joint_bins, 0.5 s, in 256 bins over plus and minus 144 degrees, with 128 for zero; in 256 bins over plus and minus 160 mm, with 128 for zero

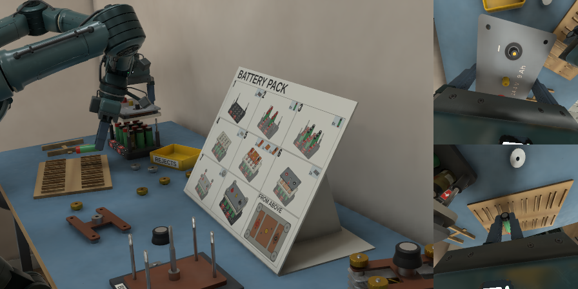R joints 107 10 -115 93 -52 69 84, 365 21 66, -33 8 -94, -26 -96 1, 17. L joints 107 29 -107 91 -76 81 -33, 493 120 113, 0 0 -100, -100 2 0, 106. Torso joints 293. Base. Camera -33 -1374 485, 44 85 -29, 88 -48 -5

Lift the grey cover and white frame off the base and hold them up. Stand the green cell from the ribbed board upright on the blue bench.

131 129 130 128 130 131 128 0 128 128 128 128 128 128 128 222 128 128 128 128
